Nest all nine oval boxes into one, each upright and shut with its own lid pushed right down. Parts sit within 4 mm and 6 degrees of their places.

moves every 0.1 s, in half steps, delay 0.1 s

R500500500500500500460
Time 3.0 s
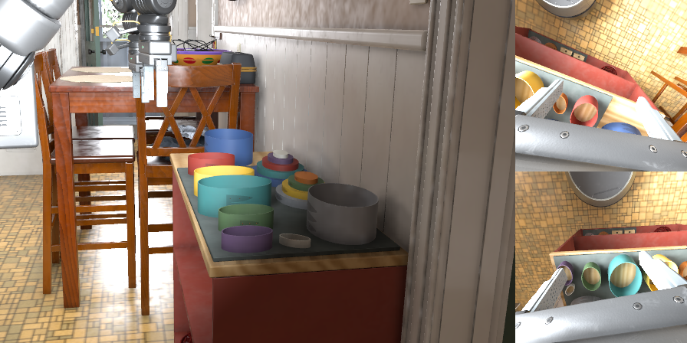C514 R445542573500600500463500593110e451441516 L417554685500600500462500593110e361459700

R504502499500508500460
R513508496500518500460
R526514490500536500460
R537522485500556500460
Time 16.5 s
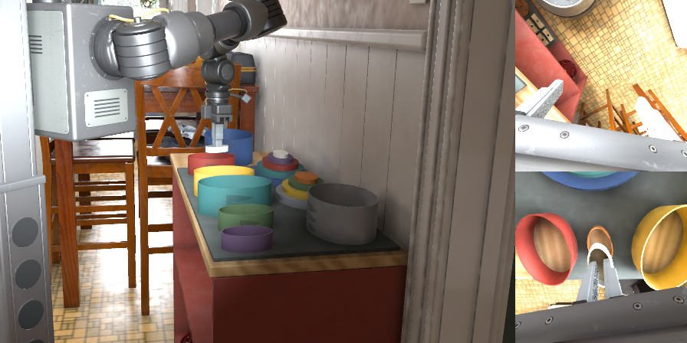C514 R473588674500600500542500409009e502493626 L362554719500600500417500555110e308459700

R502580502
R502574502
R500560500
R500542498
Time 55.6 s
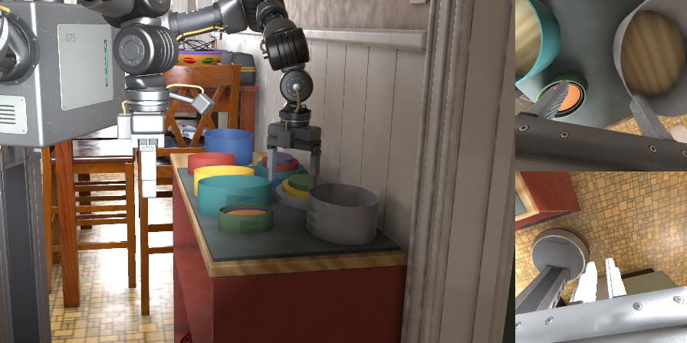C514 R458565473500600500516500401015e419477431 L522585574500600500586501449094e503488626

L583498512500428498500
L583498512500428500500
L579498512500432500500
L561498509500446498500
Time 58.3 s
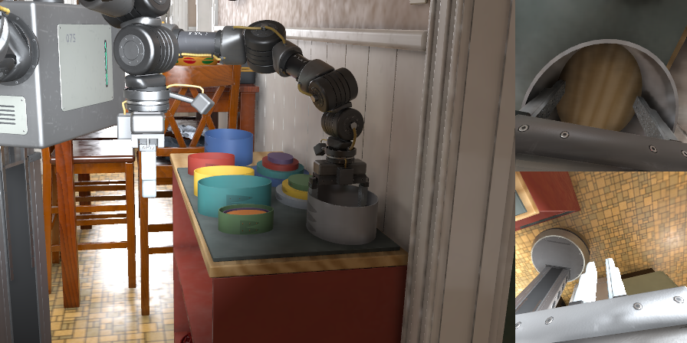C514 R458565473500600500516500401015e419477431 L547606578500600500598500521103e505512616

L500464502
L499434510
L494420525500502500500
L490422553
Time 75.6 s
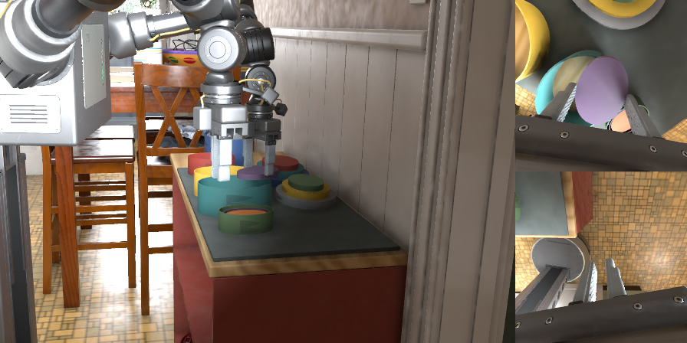C514 R484565500500600500543500410015e459477448 L500586597500600500554500416073e485491651

L478500392500542500500
L479502394498542500500
L481516408498534500500
L484532429500526500500
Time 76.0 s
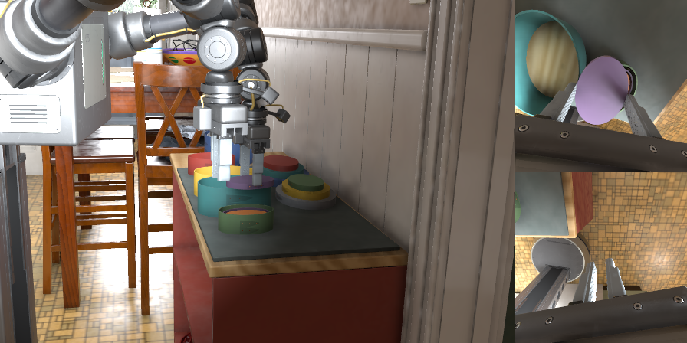C514 R484565500500600500543500410015e459477448 L497586578500600500531500405073e486492635

L492542460500516500500
L498540486
L500530498
L500516500
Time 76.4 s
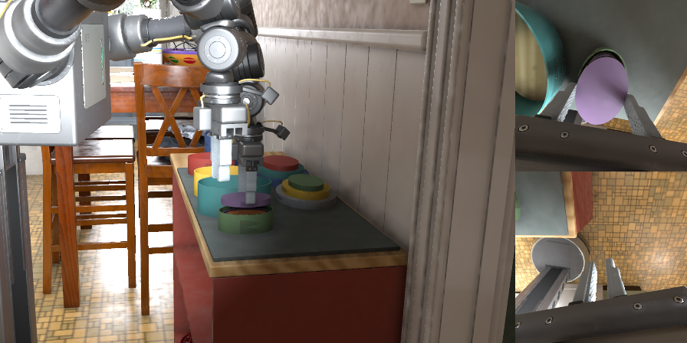C514 R484565500500600500543500410015e459477448 L495595570499600500521500402073e486498625

L500508500
L500506500
hold
hold
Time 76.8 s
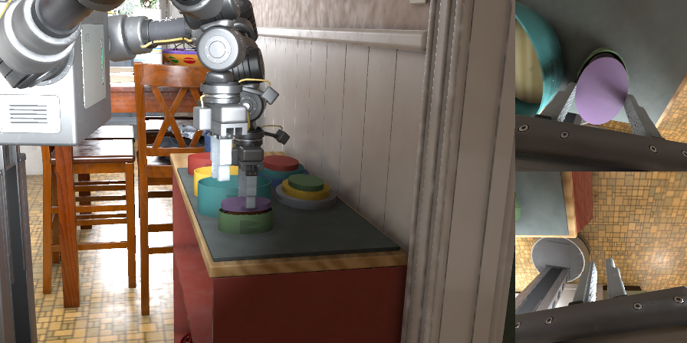C514 R484565500500600500543500410015e459477448 L495596570500600500522500402073e486500625

hold
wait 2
L500506500
L500514502500502500500
L500518502
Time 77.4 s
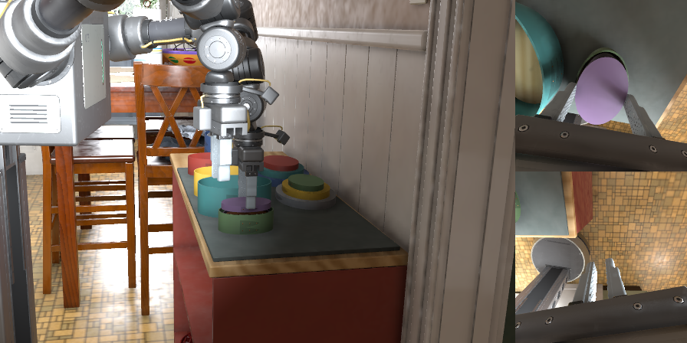C514 R484565500500600500543500410015e459477448 L495596570500600500522500402073e486500624

L500516500
L500510500
hold
hold
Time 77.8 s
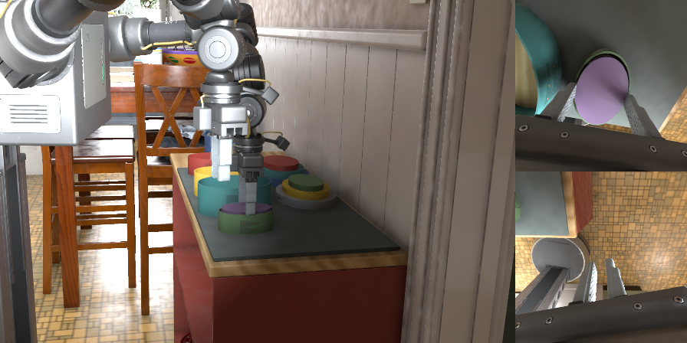C514 R484565500500600500543500410015e459477448 L495600570500600500521500402073e486502624

hold
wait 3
L500500500500500500510
L500500500500500500506
hold
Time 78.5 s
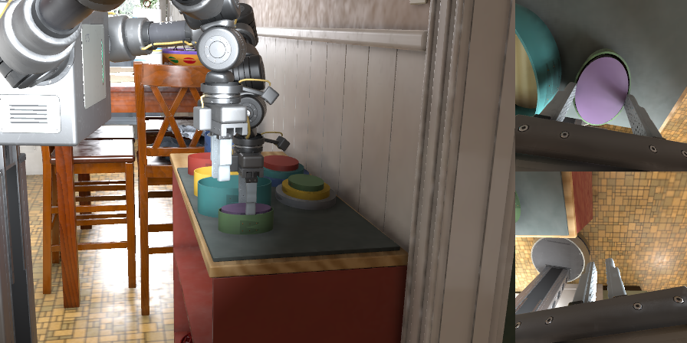C514 R484565500500600500543500410015e459477448 L495600570500600500521500402083e486502624

hold
hold
hold
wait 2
L498500500500500500469
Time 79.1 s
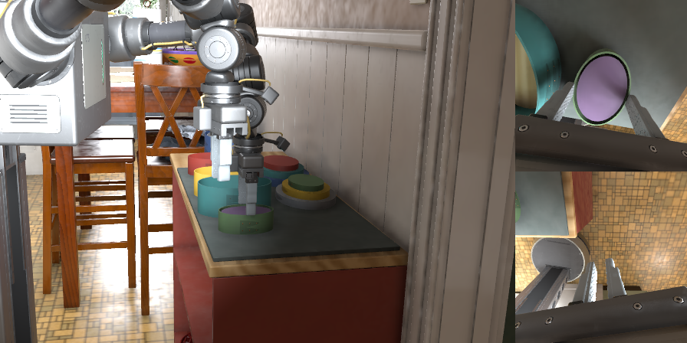C514 R484565500500600500543500410015e459477448 L495600570500600500521500402079e486502624

hold
hold
hold
hold
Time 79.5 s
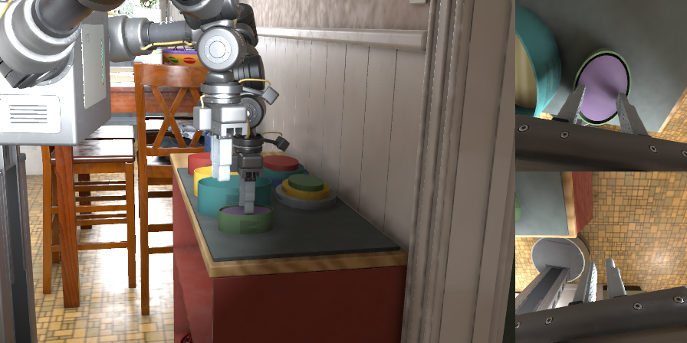C514 R484565500500600500543500410015e459477448 L495600570500600500521500402048e486502624

L500504500500498498500
L500508500
L498508500
L500504500500500500514
L500500500
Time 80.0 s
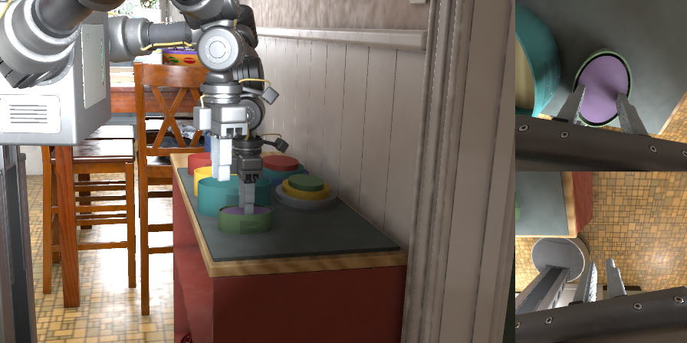C514 R484565500500600500543500410015e459477448 L495601570500600500522500402048e486503624

hold
L500498500
hold
hold
hold
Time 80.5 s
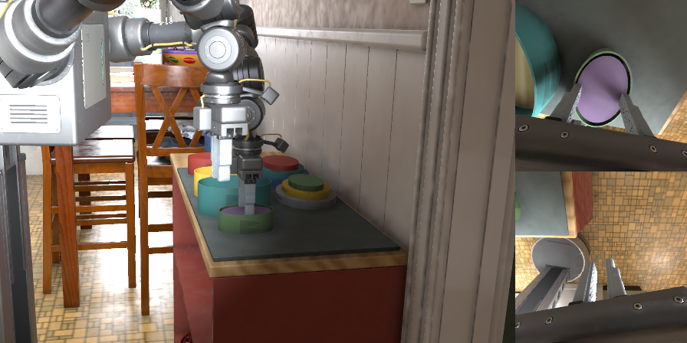C514 R484565500500600500543500410015e459477448 L495601570500600500522500402058e486503624

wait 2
L500482502
L499460504
L499428508
L497408518500502500500
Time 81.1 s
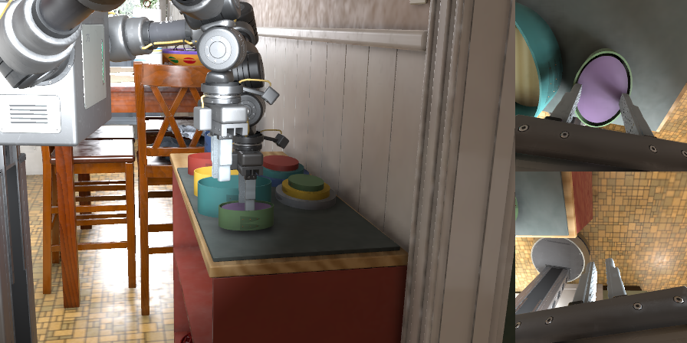C514 R484565500500600500543500410015e459477448 L495595571500600500522500402058e486497626

L498410544
L495428574500504500500
L496456598500506500500
L496478611500506500500
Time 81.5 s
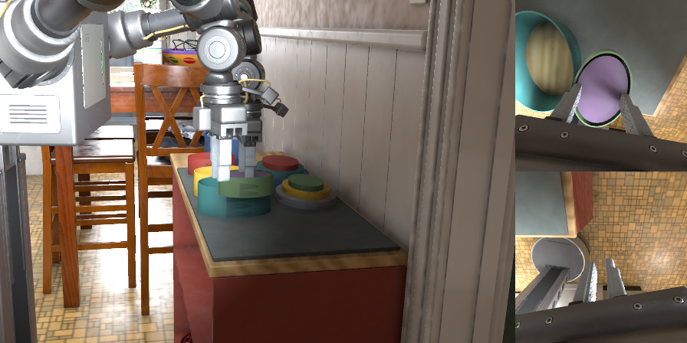C514 R484565500500600500543500410015e459477448 L494579581501600500519499402058e484486641

L495490615500506502500e489484605
L493494614502506502500e483484605
L493496614502506500500e477488604
L493496614500506500500
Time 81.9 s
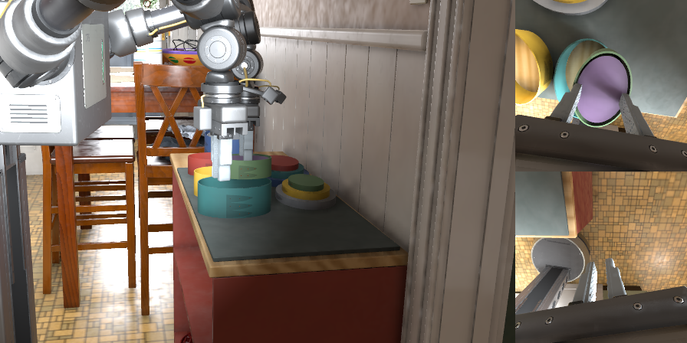C514 R484565500500600500543500410015e459477448 L493577604501600500515500401058e481483663

L495496615500506500500
L495496615500506500500
L495496615502506502500
L493496614502506502500e448496593
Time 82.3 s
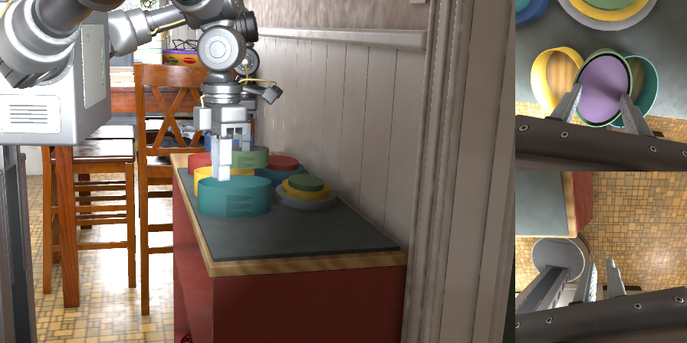C514 R484565501500600500543500410015e459477448 L493576625501600499511499401058e476484679

L493496614502506500500
L494494612500506500500
L495494615500506500500
L495496615500506500500
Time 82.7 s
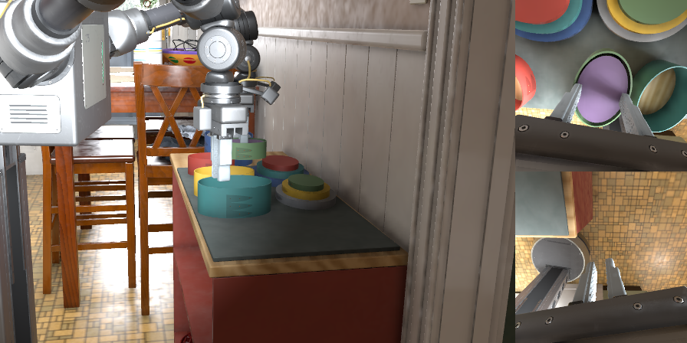C514 R484565500500600500543500410015e459477448 L491575651500600500506500400058e461485703

L494496612502506500500e434506567
L495496606502506500500e439506556
L496496582e454506540
L498496556500504500500
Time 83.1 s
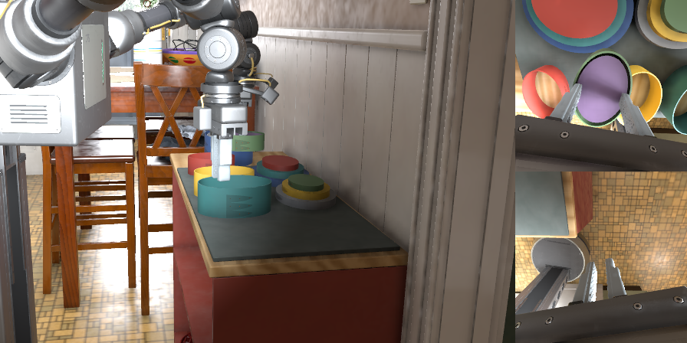C514 R484565501500600500543500410015e459477448 L490575674500600500502500400058e448487715

L498498528
hold
hold
hold
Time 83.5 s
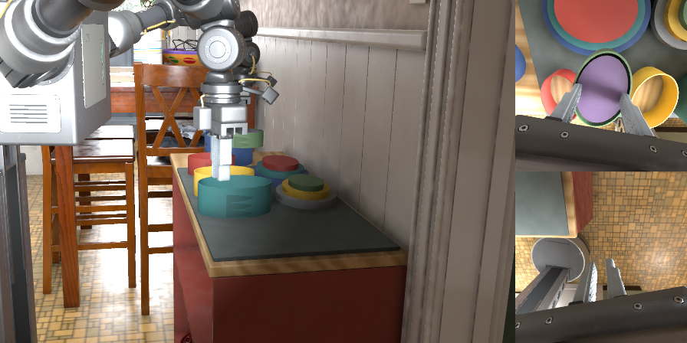C514 R484565501500600500543500410015e459477448 L490575679500600500500500400058e446487717

hold
B500500501
B500500511
B500500529
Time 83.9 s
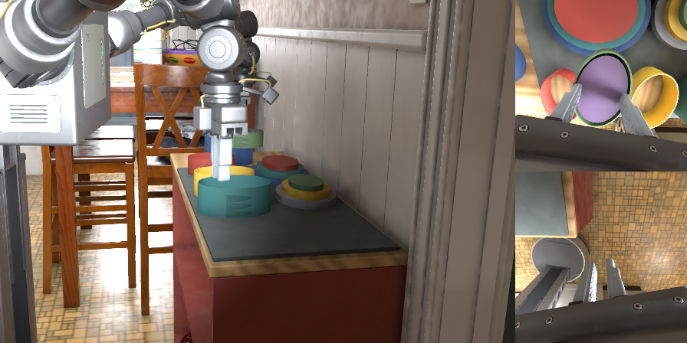C514 R485565501500600500544500410015e459477448 L490574679500600500501500400058e446487717

L499500504 B500500546
R501498506 B500500554
L497500506 B500500554
B500500545
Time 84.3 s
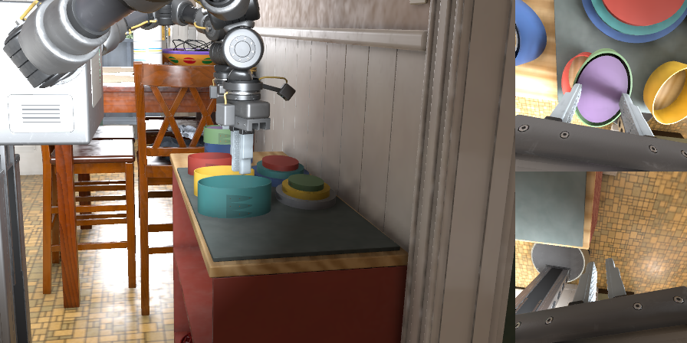C514 R495565519500600500557500418015e479477463 L472575696500600500517500401058e422487726

B500500528
R499502494 L503496494
R499502494
L503498496
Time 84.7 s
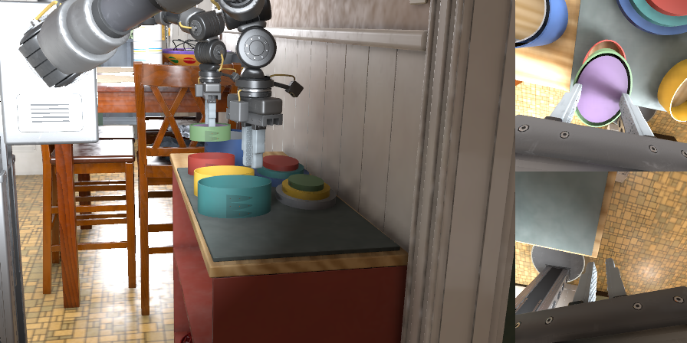C514 R498565524500600500561500421015e484477468 L466574700500600500522500402058e415487728

hold
hold
hold
hold
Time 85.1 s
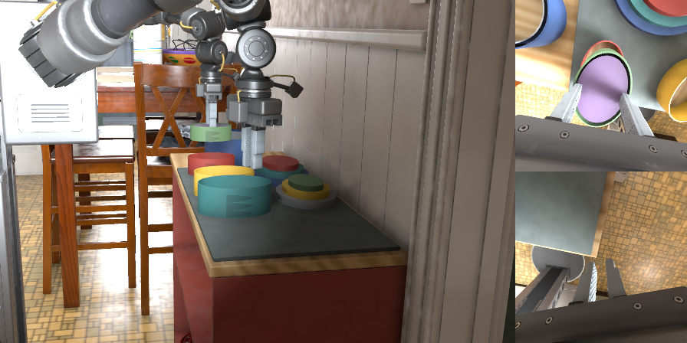C514 R498565524500600500561500421015e484477468 L466574700500600500521500402058e415487728

L500518498
L500540498
L502562500
L502574500
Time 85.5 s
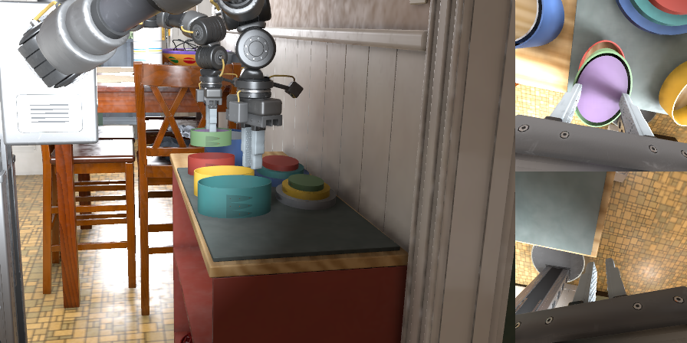C514 R498565524500600500561500421015e484477468 L467582700500600500521500402058e417491728

L500578498
L500572498
L500558500
L498544500e510518497
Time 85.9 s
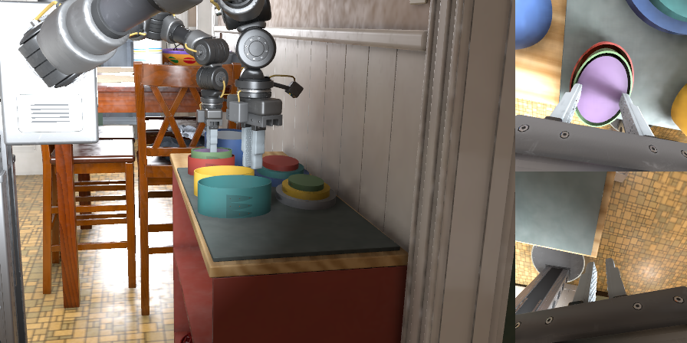C514 R498565524500600500561500421015e484477468 L467595700500600500521500402058e420498728

L498526500
hold
hold
hold
L500500500500500500490
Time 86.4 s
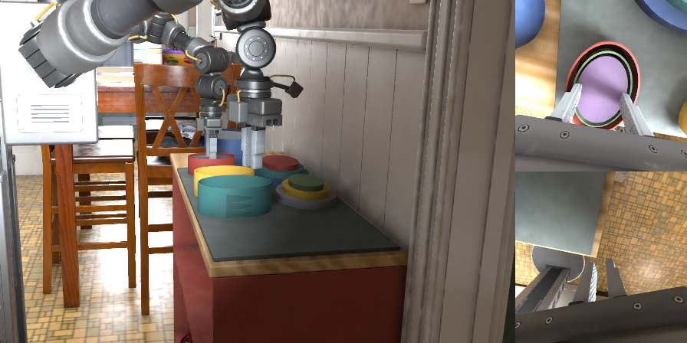C514 R498565524500600500561500421015e484477468 L467600700500600500521500402058e422501728

hold
hold
hold
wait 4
L500480500
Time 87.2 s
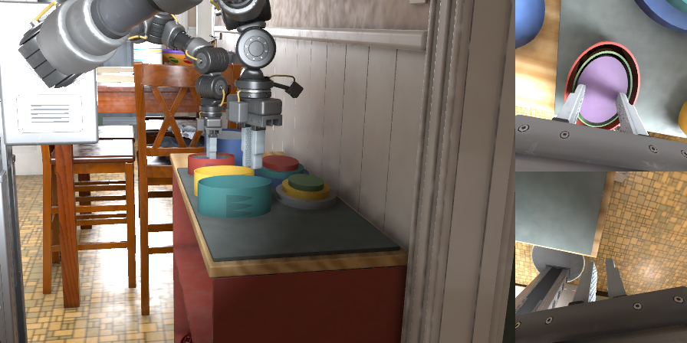C514 R498565524500600500561500421015e484477468 L467600700500600500521500402048e422501728

L505462497500498500540
L519450483500488500540
L536454463500474500540
L559470442500462500540
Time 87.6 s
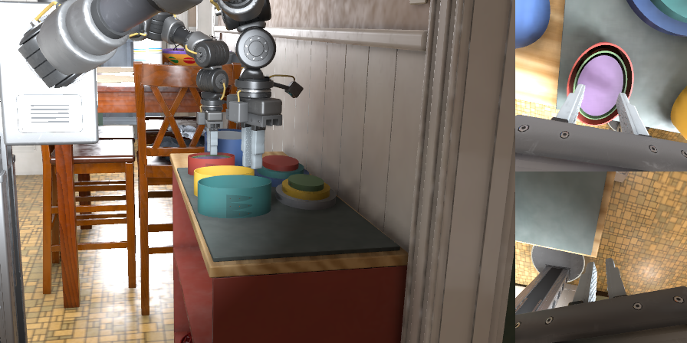C514 R498565524500600500561500421015e484477468 L469592697500600500527500404063e424496726

L573488430500452500531
L580500421500446502500
L583502419500444500500e589502430
L583500417500444500500
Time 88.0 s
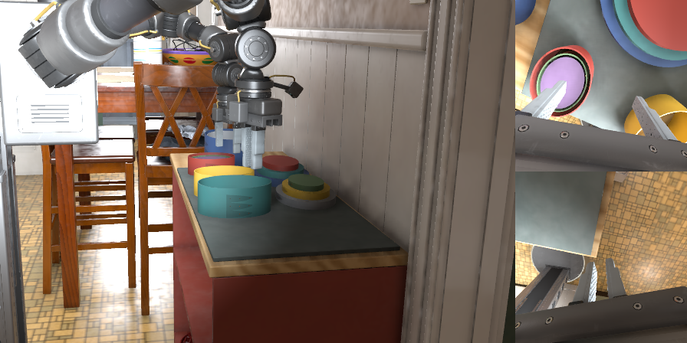C514 R498565524500600500561500421015e484477468 L484590683500600500558500419101e441496714

L583498417500444498500
L581500417500446500500
L583502419500446500500
L583502419500444498500
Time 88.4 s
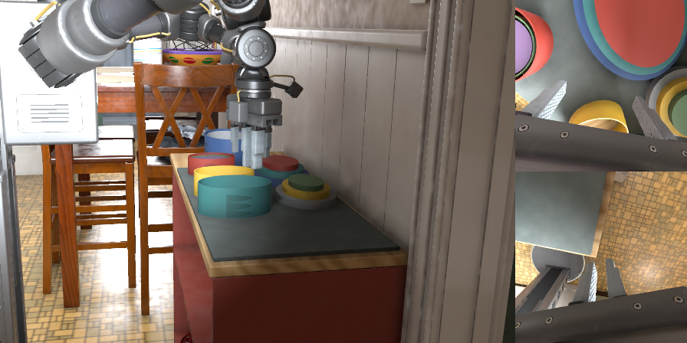C514 R498565524500600500561500421015e484477468 L499590668500600500582500443101e453498701

L583500417500444498500
L583504417500444498500e557512389
L583506417500444500500e553510374
L582508421500446498500e545522369
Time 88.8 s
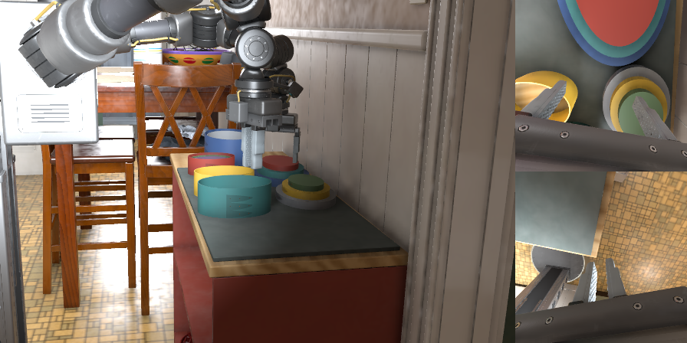C514 R498565524500600500561500421015e484477468 L518591649500600500599500485101e469502674

L578510424500448498500e535534358
L563510441500458498500
L542508460500472498500
L521502481500486498500
